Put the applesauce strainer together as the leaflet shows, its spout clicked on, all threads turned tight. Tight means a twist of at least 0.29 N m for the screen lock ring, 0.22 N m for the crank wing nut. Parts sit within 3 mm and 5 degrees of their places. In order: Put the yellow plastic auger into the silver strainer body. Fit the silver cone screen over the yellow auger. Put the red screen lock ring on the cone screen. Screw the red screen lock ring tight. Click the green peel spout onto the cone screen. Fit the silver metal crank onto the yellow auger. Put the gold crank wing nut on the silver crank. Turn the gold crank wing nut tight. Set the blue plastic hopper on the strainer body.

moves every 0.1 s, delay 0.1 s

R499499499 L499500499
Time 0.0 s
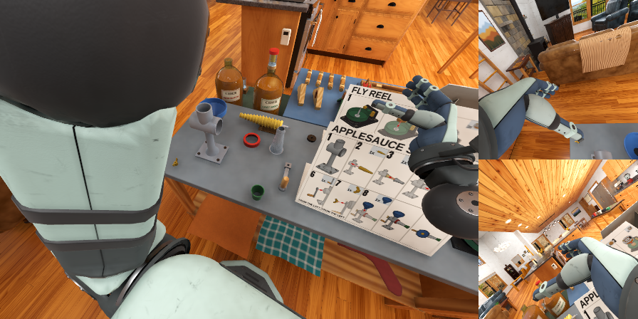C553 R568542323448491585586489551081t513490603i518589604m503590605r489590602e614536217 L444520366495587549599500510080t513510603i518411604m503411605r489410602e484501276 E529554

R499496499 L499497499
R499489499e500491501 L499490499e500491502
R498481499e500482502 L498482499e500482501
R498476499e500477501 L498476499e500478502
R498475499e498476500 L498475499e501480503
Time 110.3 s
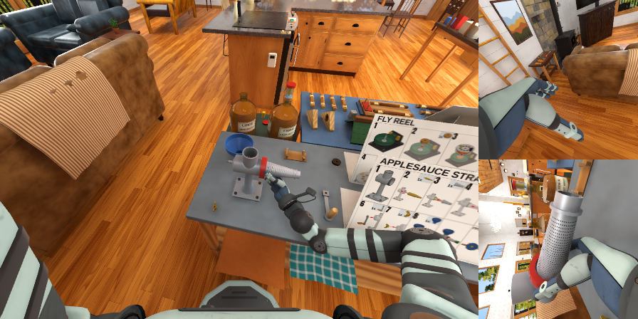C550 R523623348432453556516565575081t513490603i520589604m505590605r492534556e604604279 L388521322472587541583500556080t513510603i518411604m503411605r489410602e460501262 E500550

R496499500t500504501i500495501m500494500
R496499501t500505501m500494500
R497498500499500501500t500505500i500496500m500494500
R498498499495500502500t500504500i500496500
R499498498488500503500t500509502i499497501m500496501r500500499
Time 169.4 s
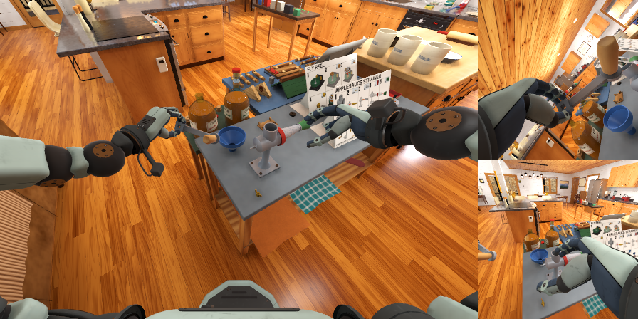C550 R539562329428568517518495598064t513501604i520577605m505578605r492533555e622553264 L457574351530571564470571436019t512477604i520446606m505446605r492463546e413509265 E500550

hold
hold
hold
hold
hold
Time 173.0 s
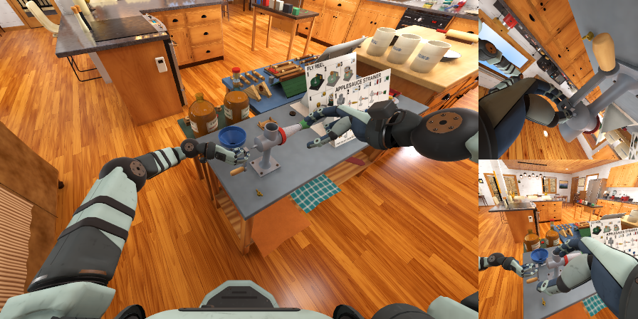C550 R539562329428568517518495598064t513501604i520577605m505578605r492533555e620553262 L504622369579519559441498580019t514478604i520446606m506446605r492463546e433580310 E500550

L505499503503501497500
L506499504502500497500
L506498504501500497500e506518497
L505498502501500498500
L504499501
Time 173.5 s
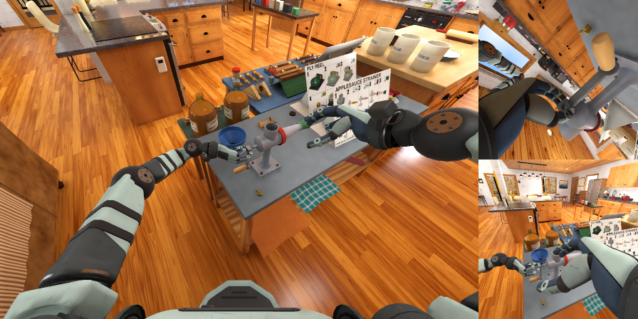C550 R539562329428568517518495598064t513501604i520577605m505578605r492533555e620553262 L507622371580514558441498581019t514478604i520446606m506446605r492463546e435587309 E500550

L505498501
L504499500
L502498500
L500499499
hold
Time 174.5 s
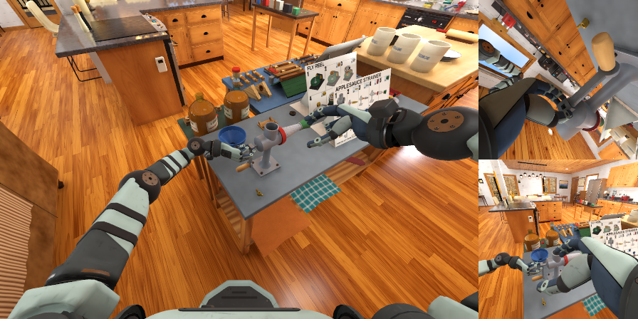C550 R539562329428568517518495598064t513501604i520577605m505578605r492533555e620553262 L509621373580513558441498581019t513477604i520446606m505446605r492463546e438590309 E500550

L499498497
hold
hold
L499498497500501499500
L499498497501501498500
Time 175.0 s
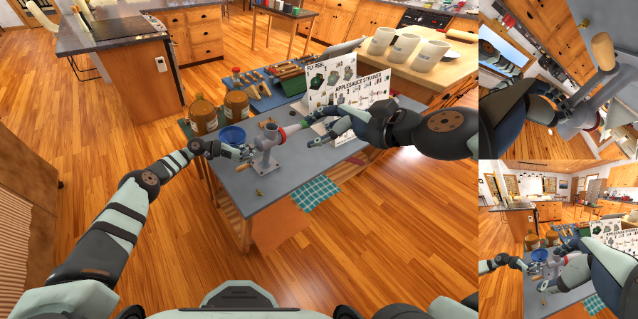C550 R539562329428568517518495598064t513501604i520577605m505578605r492533555e620553262 L509621373580513558441498581019t513477604i520446606m505446605r492463546e438590309 E500550

L499499497501501498500
L500498497
hold
hold
hold
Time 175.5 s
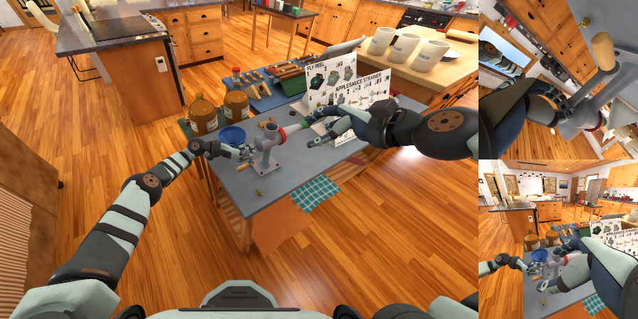C550 R539562329428568517518495598064t513501604i520577605m505578605r492533555e620553262 L509621372581511557442499582019t513477604i520446606m505446605r492463546e438592308 E500550

L500499498
L502499499
L503499500
L503498500
L502498500
hold
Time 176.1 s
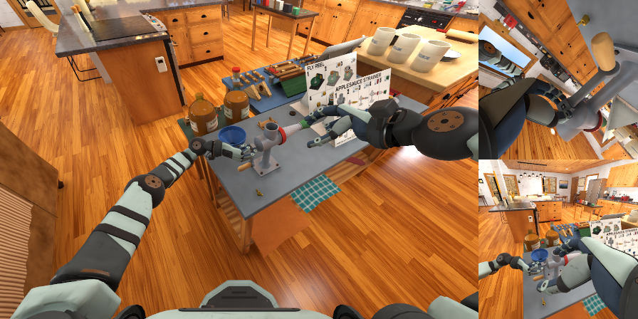C550 R539562329428568517518495598064t513501604i520577605m505578605r492533555e620553262 L511621373581511557442499582019t513477604i520446606m505446605r492463546e440593308 E500550

hold
hold
L500499498
L500499499
L502499500
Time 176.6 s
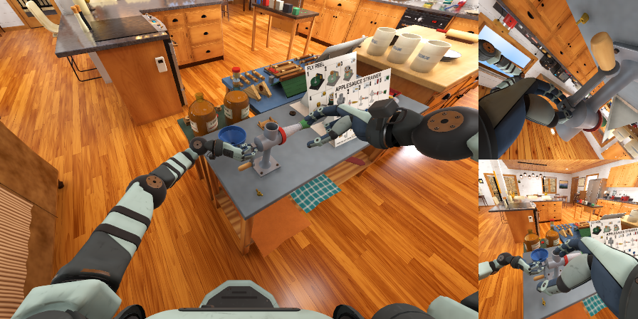C550 R539562329428568517518495598064t513501604i520577605m505578605r492533555e620553262 L511621374581511557442499582019t513477604i520446606m505446605r492463546e441594308 E500550

L503499500
L503499500
hold
hold
L499498498
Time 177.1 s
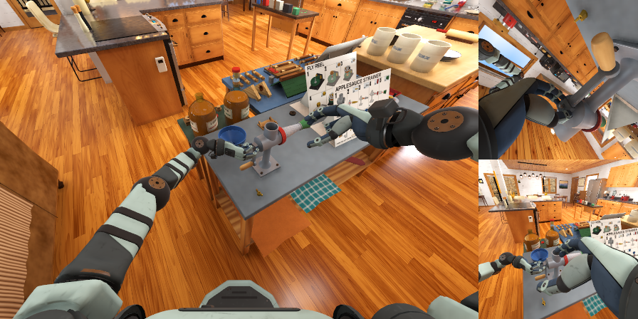C550 R539562329428568517518495598064t513501604i520577605m505578605r492533555e620553262 L513621375581511557442499582019t513477604i520446606m505446605r492463546e443595307 E500550

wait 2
Lt501483495i498509497m500507497
Lt500494499i499503499m500503499
Lt500501500i500499500m500499500
hold
Li500499500m500499500
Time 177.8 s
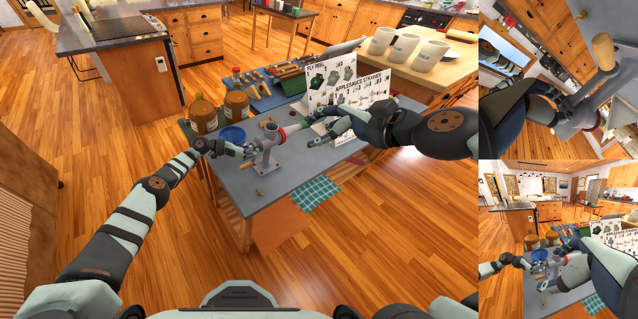C550 R539562329428568517518495598064t513501604i520577605m505578605r492533555e620553262 L513621375581511557442499582021t513479605i520445606m505445606r492463546e443595307 E500550

Lt500501500m500499500
Lt500503500i500497500m500497500
Lt500506500i500493500m500494500r500501503
Lt500506500i500493500m500493500r500501504
Lt500503500r500501504
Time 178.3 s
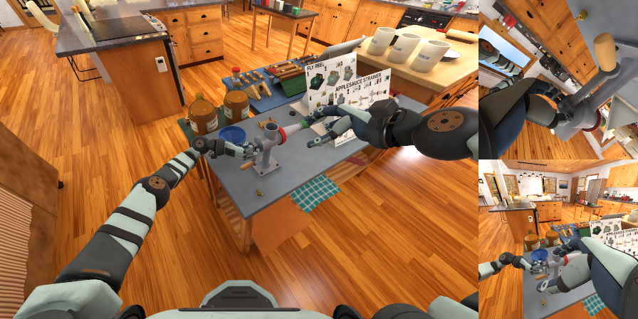C550 R539562329428568517518495598064t513501604i520577605m505578605r492533555e620553262 L513621375581511557442499582028t513482605i520441606m505441606r492464547e443595307 E500550

Lr500501505
Lr500501504
Lr500501504
hold
hold
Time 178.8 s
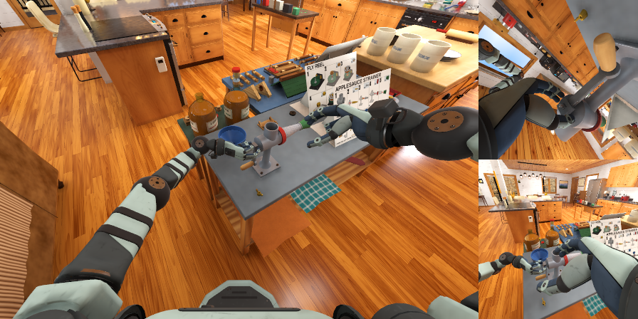C550 R539562329428568517518495598064t513501604i520577605m505578605r492533555e620553262 L513621375581511557442499582036t513485605i520437606m505436606r492466554e443595307 E500550

hold
L497499497
L492499494
L487498490
L482498486
L478499485e474482502
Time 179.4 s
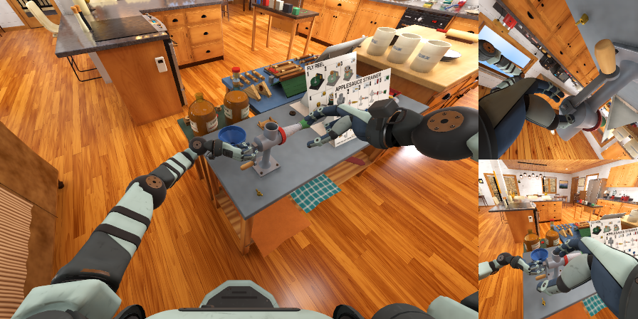C550 R539562329428568517518495598064t513501604i520577605m505578605r492533555e620553262 L510621373581511558442499582036t513485605i520437606m505436606r492466555e440593308 E500550

L484499489
hold
L500499497
hold
L500499497t500498500i500503500m500503500
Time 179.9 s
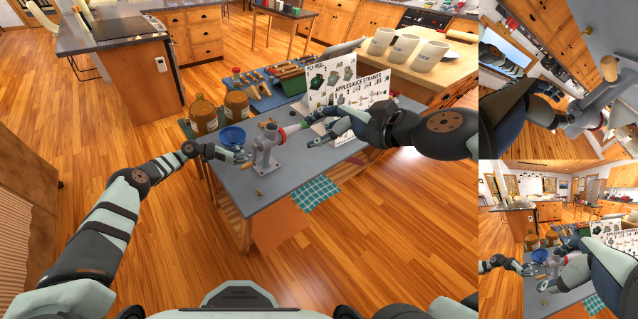C550 R539562329428568517518495598064t513501604i520577605m505578605r492533555e620553262 L504621370581511557442499582036t513485605i520437606m505436606r492466555e433587309 E500550

L500499496498498500500t500496499i500503499m500502499
L501501495495496500500t500488498i499506499m500506498r500500499
L504504492491493501500t499500500i500501500m500501500r500501500
L506507490486488502500t500495500i500503500m500503500r500500499
L507509488481484502500t500504501i500498500m500499501r500500501
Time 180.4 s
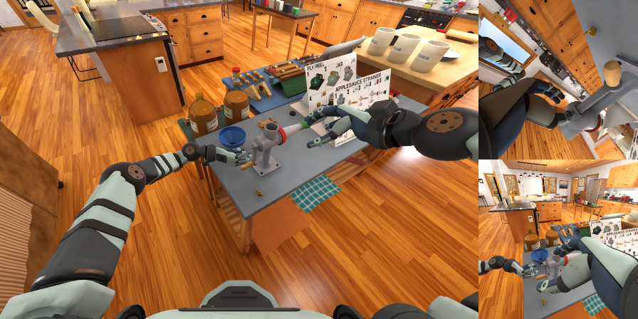C550 R539562329428568517518495598064t513501604i520577605m505578605r492533555e620553262 L505622369579514560439503579025t513478604i520441605m505441604r492466555e431581309 E500550

L508512485477481503500
L510514484474478504500
L511515483473477504500m500499500
L511515483472477504500
L511515484472477503500
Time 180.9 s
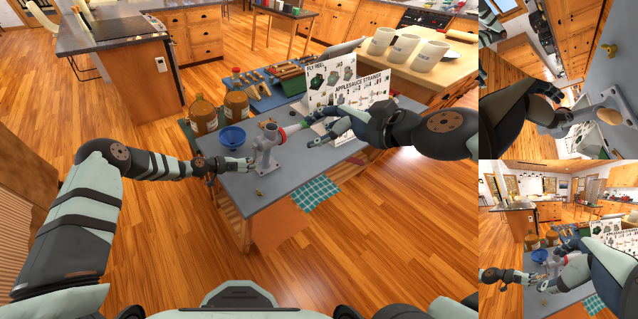C550 R539562329428568517518495598064t513501604i520577605m505578605r492533555e620553262 L509631362550549571414528542030t513482605i520439605m505440605r492466556e430564310 E500550

L511514486472477503500e509488500
L511514486472477504500
L509514487474478504500
L509513488475479503500
L509514489475479503500
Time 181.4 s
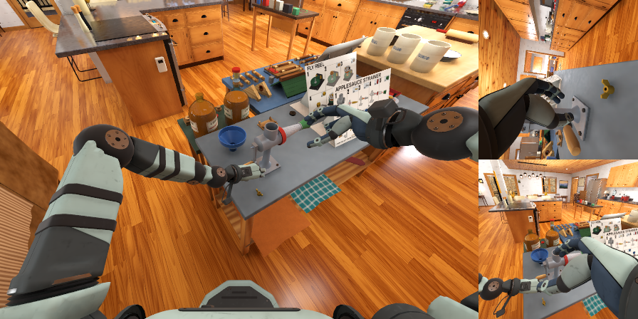C550 R539562329428568517518495598064t513501604i520577605m505578605r492533555e620553262 L514641354519584551405530487030t513482605i520439605m505439605r492466556e436556310 E500550

L508514490475479503500
L508515489475479503500
L507514490476480503500
L505511492482484503500
L503507494488490502500
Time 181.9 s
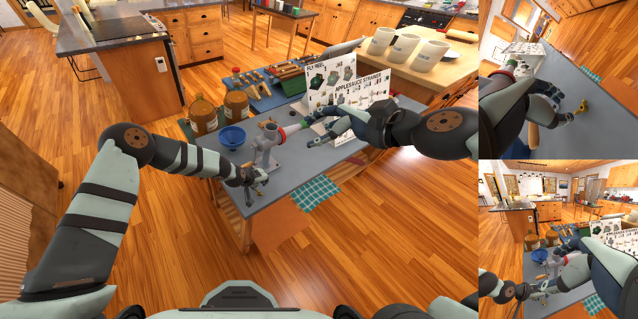C550 R539562329428568517518495598064t513501604i520577605m505578605r492533555e620553262 L519649348502599511418508443030t513482605i520439605m505439605r492466556e447556311 E500550

L501502496494495501500
hold
L499499499
hold
hold
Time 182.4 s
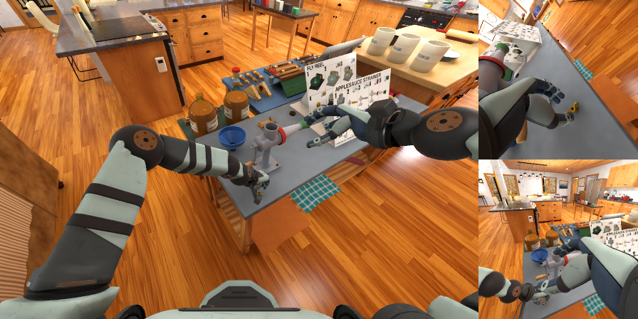C550 R539562329428568517518495598064t513501604i520577605m505578605r492533555e620553262 L520651346500600500424500435030t513482605i520439605m505439605r492466556e450557311 E500550

hold
L499500500
hold
L499500500
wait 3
L500504500500501499500t500498500m500501500
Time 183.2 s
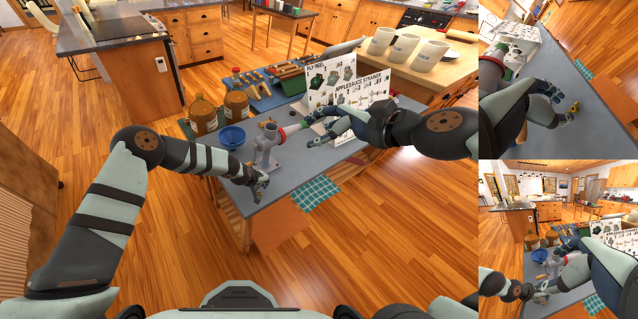C550 R539562329428568517518495598064t513501604i520577605m505578605r492533555e620553262 L520652346500600500424500435030t513482605i520439605m505439605r492466556e450557311 E500550

L500510501t500499500i500501500e498514502
L499517500e501517502
L498520500501500500500e503516501
L499516499
L500510499
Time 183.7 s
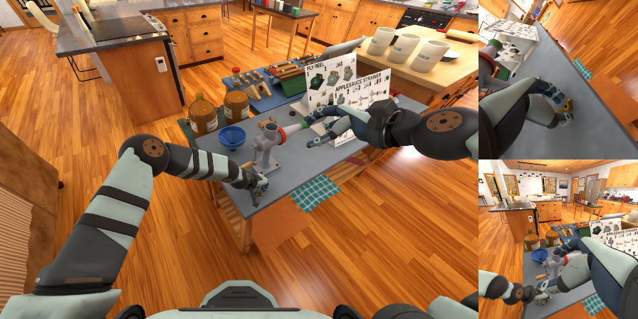C550 R539562329428568517518495598064t513501604i520577605m505578605r492533555e620553262 L520659347500600500423500436028t513481605i520440605m505440605r492466556e451563311 E500550

L499504500
hold
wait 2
Lt500496500i500502500m500504500
Lt500495500i500504500m500505500
Lt500495500m500505500
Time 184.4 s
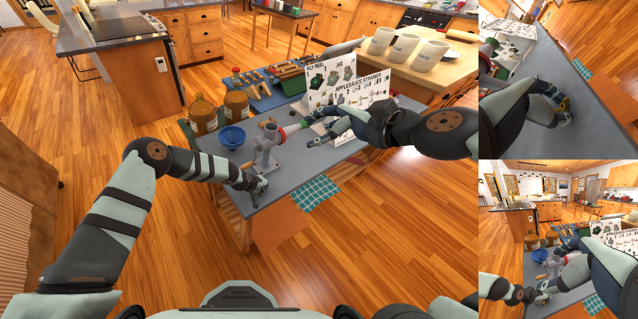C550 R539562329428568517518495598064t513501604i520577605m505578605r492533555e620553262 L520661347500600500423501436027t513481605i520441605m505441605r492466556e451565312 E500550

Lt500495500i500504500m500505500
Lt500495500i500504500m500505500
Lt500495500i500504500m500505500
Lt500494500i500504500m500505500
Lt500494500i500504501m500505500
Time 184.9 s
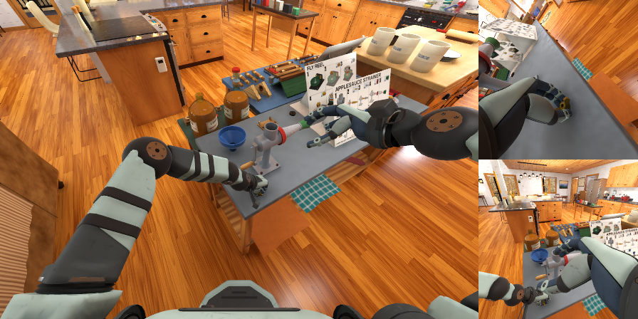C550 R539562329428568517518495598064t513501604i520577605m505578605r492533555e620553262 L520661347500600500423501436013t513474605i520447605m505449605r492466556e451565312 E500550

Lt500499499i500504500m500500499
Li500506500
Lt500492498i500502499m500504498
Lt500487497i499503498m500506498r500500498
Lt501485496i499504498m500507498
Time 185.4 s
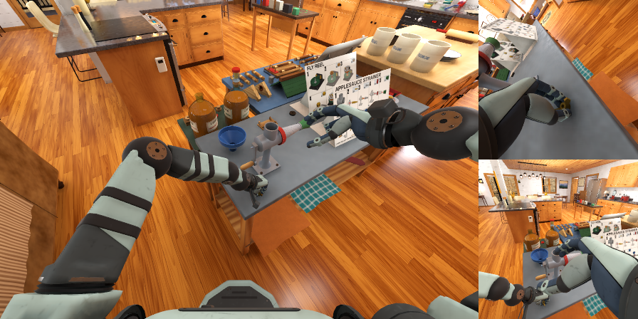C550 R539562329428568517518495598064t513501604i520577605m505578605r492533555e620553262 L520661347500600501423501436010t513474605i520451606m505451605r492466556e451565312 E500550

Lt501487496r500500497
Lt501487496
Li499506498m499508497r500500498
Lt502487496r500500498
Li499505498r500500498
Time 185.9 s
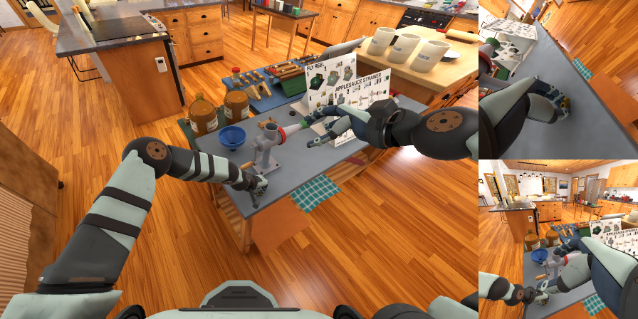C550 R539562329428568517518495598064t513501604i520577605m505578605r492533555e620553262 L520661347500600501423501436008t512472605i520451605m506451606r492466552e451565312 E500550

Lr500500498
hold
Lr500500498
hold
hold
Lr500499499
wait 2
L499497499
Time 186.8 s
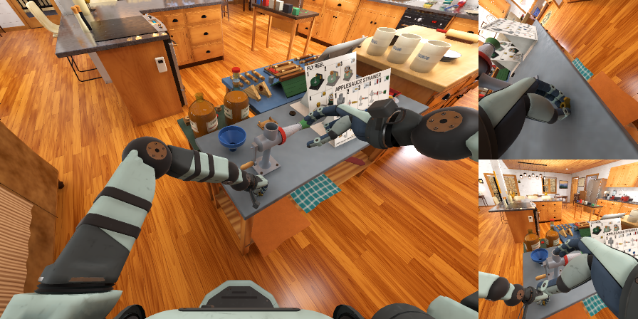C550 R539562329428568517518495598064t513501604i520577605m505578605r492533555e620553262 L520661347500600501423501436008t513472605i520451605m505451606r492465548e451565312 E500550

L499491499r500499499
L499485499
L499481499
L500483499
L500491499
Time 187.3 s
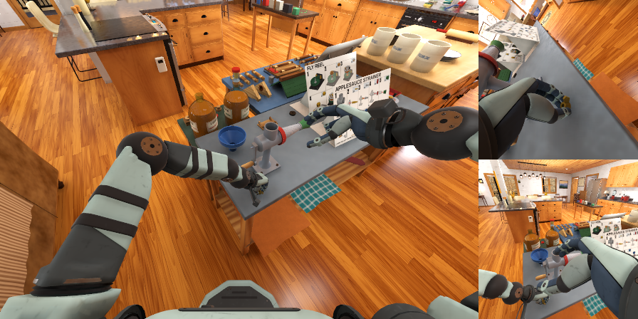C550 R539562329428568517518495598064t513501604i520577605m505578605r492533555e620553262 L520656347500600501423501436008t514472605i520450605m505452606r492464547e450561311 E500550

hold
hold
R505494502498501501500t500503500i500499500m500498500 L498499496499499498500
R512489506494502504500t500507500i500495500m500495500 L496498493497497496500
R518485511488504510500t500510500i500492500m500491500 L493497491495493493500
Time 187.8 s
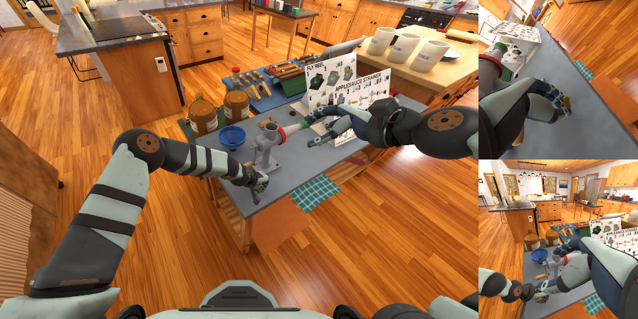C550 R540561329428567516519496598063t513501604i520577605m505577605r492533555e620553262 L520654346501600500424501436008t514472605i520450605m505452606r492464547e449559311 E500550

R519486516482507515500t500511500i500490500m500490500 L491496490493490490500
R514492518477510519500t500510500i500490500m500489500 L490494490492487487500
R507499518475511522500t500504500i500495500m500495500 L489492493491485484500
R502505517475512523500t500503500i500495500m500496500 L488491496490484483500
R499509516475513523500i500498500 L489491498489483484500e469515496
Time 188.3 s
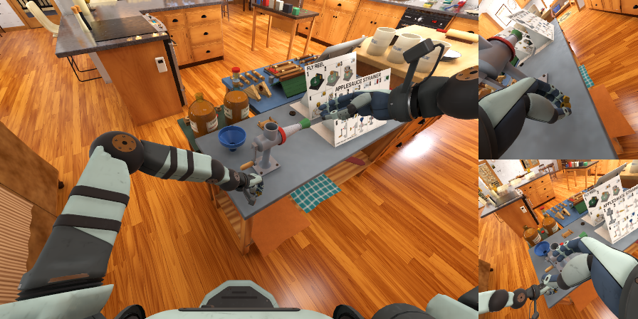C550 R547555338412547507527537589037t513515604i520564606m505563605r492533555e618552265 L516651342523597489439506421008t514472605i520450605m505452606r492464547e436562311 E500550

R498513515474514523500t501512498i499493499m500493499r500501499 L491490499489482484500
R497516515473514523500t500501500i500499500m500499500r500500501 L490490500490482483500t499487496m500507496
R496520516473514522500m500501500r500500501 L490490501490482483500
R495523516472515521500t499496501 L491490502489482484500
R495525515472515521500e497517512 L491490503489482484500
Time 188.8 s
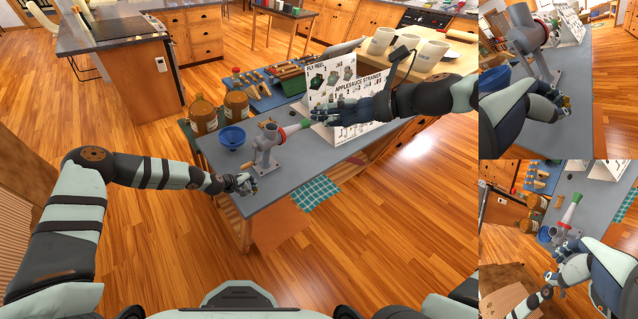C550 R546562347402512516519584551029t513519604i520560605m505560605r492534555e617556270 L512646342556582484469503405008t513472605i520450605m506452606r492464547e421569308 E500550

R495528515472515521500 L491490504490482483500t500491498i499504499m499506497
R494531514471516521500 L491490505490482483500
R493533513471516520500 L492489506490481483500r500500501
R494537512470515520500 L492489505490481483500t500490497
R494539511470515519500 L492489506490481483500
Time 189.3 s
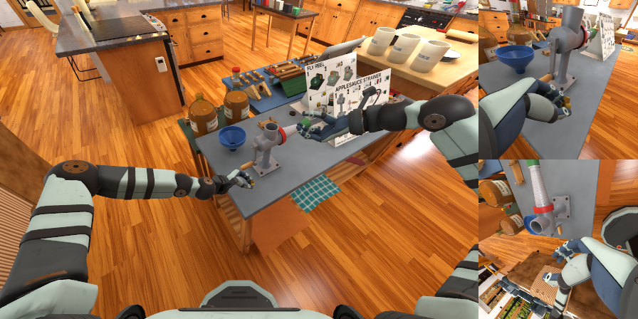C550 R544577357411491544489599498031t513517605i520561605m505561605r492534556e616565275 L509639345582558494502487401009t513472605i520450605m506452605r492464547e411575303 E500550

R492541510470516519500 L493489508490481483500
R491544508470515519500 L494488508490481483500
R491546507470515519500 L494488509491482483500e495512495
R489547505470515518500 L494488511492481483500e497512496
R487549503470514518500 L494487514492481483500e501512498
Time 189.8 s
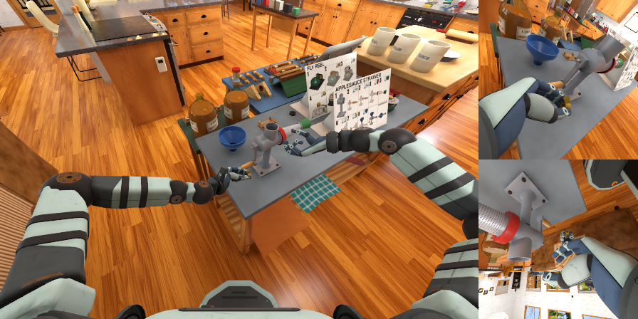C550 R541600363430496571450574455031t513517605i520561605m505561605r492534556e614577278 L506633350594530517528464411008t513472605i520450606m505452605r492464548e407581300 E500550

R485550501470513518500 L495486516492482483500e504510500
R481549500471513518500 L496486520494483484500e507509502
R477546499473512518500 L498486522495484486500e510507504
R472538500478510516500 L499488522497488489500e509505504
R470528501483507513500 L499489520499492493500
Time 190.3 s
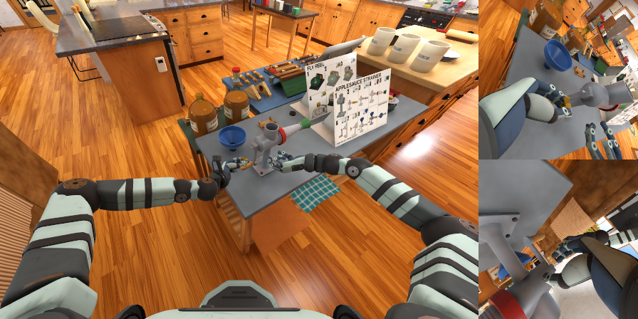C550 R532627365447519582420522443031t513517605i520561605m505561605r492534556e608594280 L504625361589506545540443429008t513472605i520450606m505452605r492464548e409586300 E500550

R475515502490505508500 L499493515500495496500
R482506501495502505500 L499496509
R491501500 L500497503
L500498500
hold
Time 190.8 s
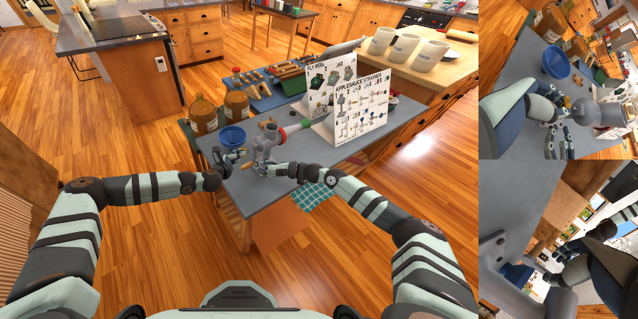C550 R522636366449526582415500448031t513517605i520561605m505561605r492534556e601602283 L504622369585500553542439433008t513472605i520450606m505452605r492464548e412586301 E500550

hold
R499499499
hold
R497499501501501499500
R495500504502501498500
R492501508502500497500
R491503512
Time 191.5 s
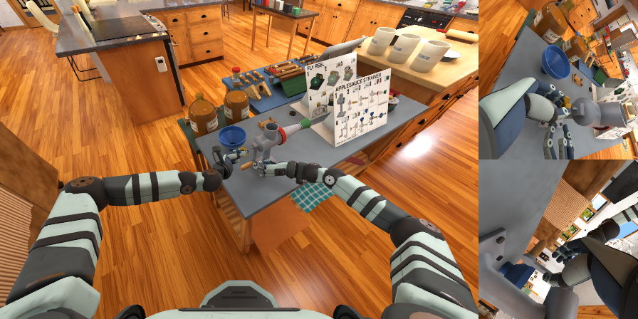C550 R520636367450525583414502448031t513517605i520561605m505561605r492534556e600602284 L504621369585500552542439432008t513472605i520450606m505452605r492464548e411586301 E500550

R490503513
R490503513
R492503510
R495502507
R497500503
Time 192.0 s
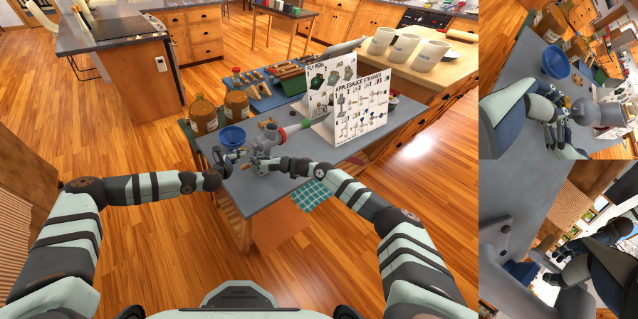C550 R516638374450526583415503448031t513517605i520561605m505561605r492534556e593603290 L504622369585500552542439432008t513472605i520450606m505452605r492464548e412586301 E500550

hold
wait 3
R500499499
R501499499
hold
hold
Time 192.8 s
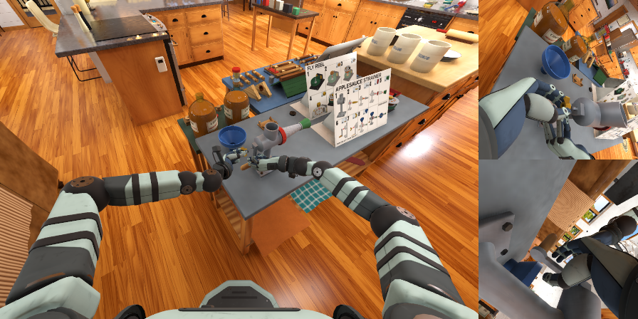C550 R515639376450526583415503448031t513517605i520561605m505561605r492534556e592603291 L504621369585500552542439432008t513472605i520450606m505452605r492464548e412586301 E500550

R500499499
hold
Rt500503500i500498500m500499500
Rt500506500i500494500m500496500
Rt500506500m500496500
Rt500505500i500494500m500496500
Rt500504500i500494500m500496500
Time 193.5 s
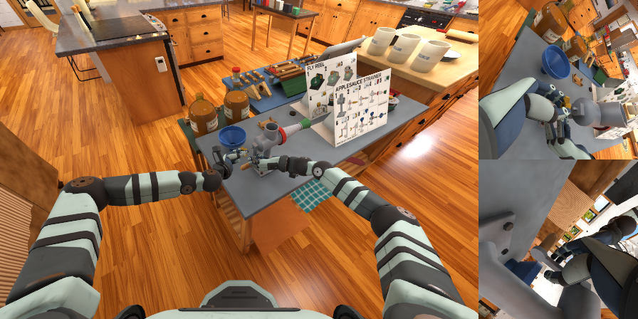C550 R515639376451526583415504448021t513523605i520556606m505558605r492534556e592602291 L504621369585500552542439432008t513472605i520450606m505452605r492464548e412586301 E500550

Rt500504500i500494500m500496500
Rt500504500i500494500m500496500
Rt500505500i500494500m500495500
Rt500505500i500499499m500495500
Rt500503500m500495500
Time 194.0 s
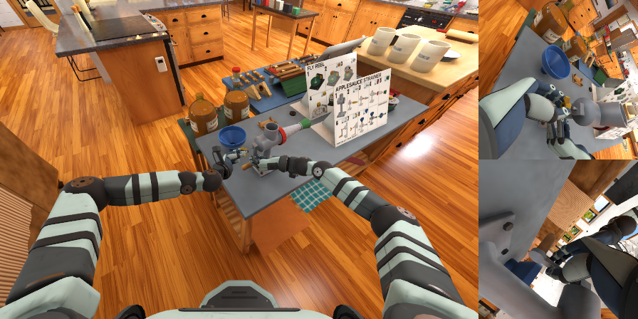C550 R515638376451526583415503448008t513528605i520548606m505551605r492534556e592602291 L504621369585500552542439432008t513472605i520450606m505452605r492464548e412586301 E500550

Rt500500499m500495500
Rt500503499i499499500m500499500
Rt501511497i499495499m500497498r500500499
Rt502518494i498492498m499494497r500500497
Rt502521492i498490496m499491495
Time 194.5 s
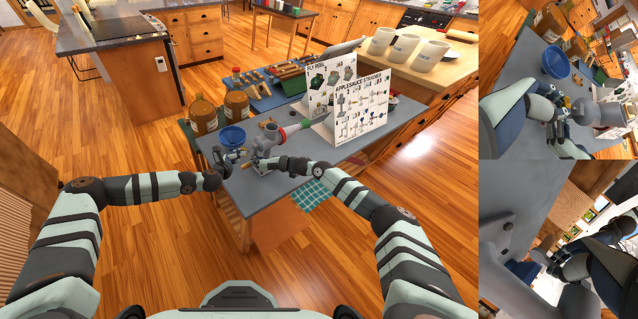C550 R515639376451526583415504448005t513531604i520548605m505549605r492534555e592602291 L504621369585500552542439432008t513472605i520450606m505452605r492464548e412586301 E500550

Rt502519492r500500498
Ri498489496r500500498
Rr500500498
Rr500500498
hold
R498499498498501504500r500500498
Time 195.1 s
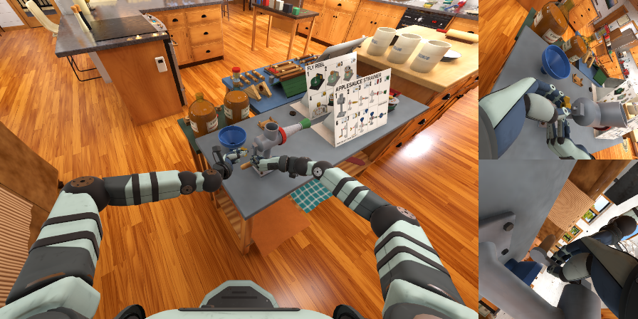C550 R515639376451526583415504448004t513532604i519548605m505548605r492534551e592602291 L504621369585500552542439432008t513472605i520450606m505452605r492464548e412586301 E500550

R497499497496500508500
R496499496494500510500
R496498496493500511500t502519492r500501498
R496499496493500511500
R496499497495500510500
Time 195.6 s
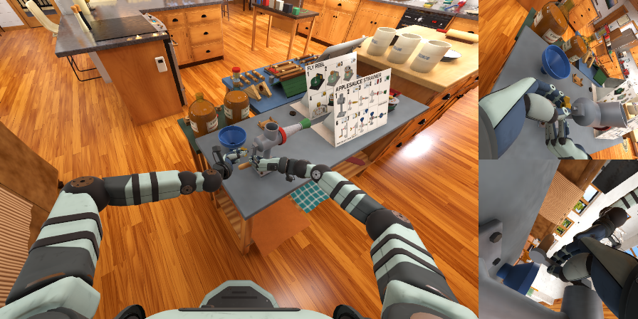C550 R514638375447526581415485449004t512532604i519548605m505549605r492534548e590606290 L504621369585500552542439432008t513472605i520450606m505452605r492464548e412586301 E500550

R497499498497500506500
Ri499490496m500490495r500501499
hold
hold
hold
L502499501498500500500
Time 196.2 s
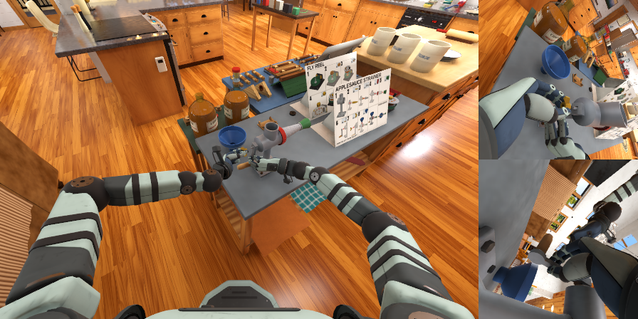C550 R513638374445525580417477450004t512532604i520547605m506549605r492536547e589608289 L504622369585500552542439432008t513472605i520450606m505452605r492464548e411586301 E500550

L504499503496501500500
L506499504496502500500
R499499498 L505499505496502500500
L504499503497501500500
L503499501498501500500
